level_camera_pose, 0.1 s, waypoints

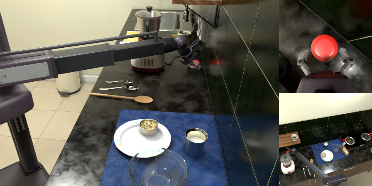R 287 636 1292, 47 80 36, 60 0 -80, 70. Camera 1523, 0 53 85, 100 0 0
R572659573547580536560500420070

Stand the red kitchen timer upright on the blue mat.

R574659575547580537560501420070
